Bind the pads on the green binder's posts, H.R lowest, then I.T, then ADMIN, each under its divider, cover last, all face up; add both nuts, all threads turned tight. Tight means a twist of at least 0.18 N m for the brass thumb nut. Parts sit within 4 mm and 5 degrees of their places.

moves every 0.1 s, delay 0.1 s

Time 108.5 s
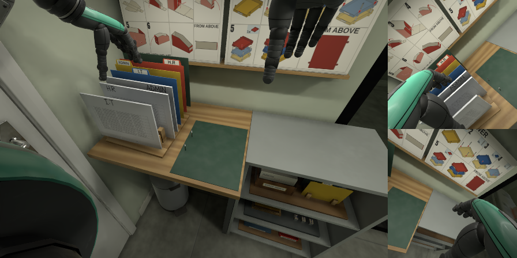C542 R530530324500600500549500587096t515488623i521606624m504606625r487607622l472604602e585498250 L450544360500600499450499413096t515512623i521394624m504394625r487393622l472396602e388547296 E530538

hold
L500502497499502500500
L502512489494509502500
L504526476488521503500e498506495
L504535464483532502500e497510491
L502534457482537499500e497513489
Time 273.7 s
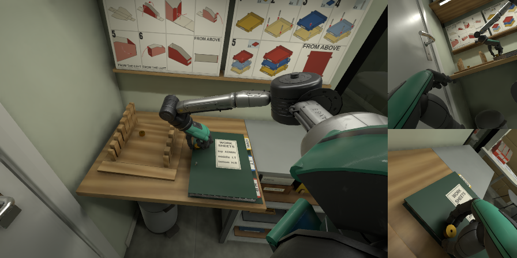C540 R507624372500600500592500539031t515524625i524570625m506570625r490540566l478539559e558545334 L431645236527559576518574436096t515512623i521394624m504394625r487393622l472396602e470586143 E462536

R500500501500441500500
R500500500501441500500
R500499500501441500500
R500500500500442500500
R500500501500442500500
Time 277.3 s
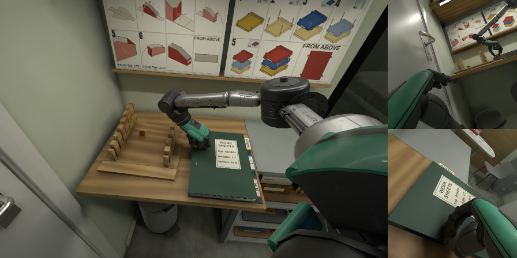C540 R508625371500600500592500461016t513529624i524561625m506561624r490541557l478541552e548550335 L431645236527559576518574436096t515512623i521394624m504394625r487393622l472396602e470586143 E462536

R499499500499558500500
R499499501500558500500
R499499501500558500500
R500499501500558501500
R500499501500558501500
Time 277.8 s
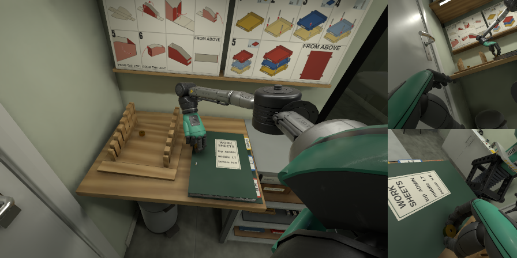C540 R507625371500600500515500401016t514530624i524561625m506561624r490542556l478542551e549554334 L431645236527559576518574436096t515512623i521394624m504394625r487393622l472396602e470586143 E462536

R500499501500558501500e541498493
R500499500500549500500t503512497i498493498m500495498
R500498500500529501500t500501500i500499500m500499500
R500498500500501501500t501499500i500501500m500501500
R499499500500472501500t502499500i500502500m500501500
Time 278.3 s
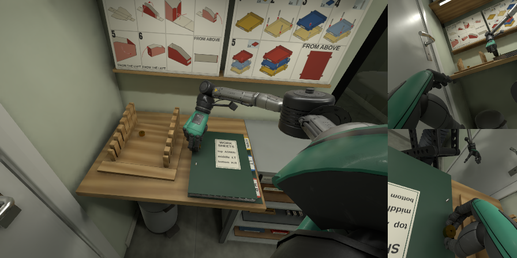C540 R507624372500600500455500411020t512528624i524562626m506562625r490542556l478542551e561554332 L430645236527559576518574436096t515512623i521394624m504394625r487393622l472396602e469586143 E462536

R499500500500454500500t502499500i500502500m500501500
R500500500500446499500t501498500i500502500m500502500
R501500500500445499500t500496500i500506500m500506500r500499502l500499501
R501500499500445499500t500497500i499506499r500498506l501498505
R501500499501445500500i499504500m500504500r500499506l500499503
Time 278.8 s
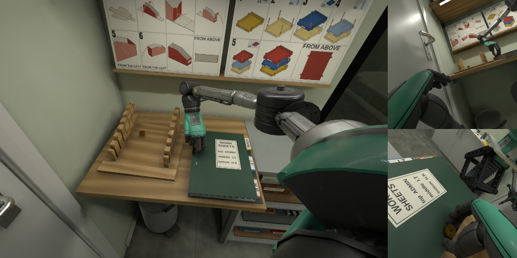C540 R507625372500600500532500405027t514525624i524568626m506567625r490541557l478542552e548554334 L431645236527559576518574436096t515512623i521394624m504394625r487393622l472396602e470586143 E462536

R500499500501444500500l501498505
R501499500500444499500t501500500i500499500r500500502l500500503
R501500500500445499500i500499500r500500502e510488502
R501500500501446499500r500500502l500500502
R501500500501446500500r500500502
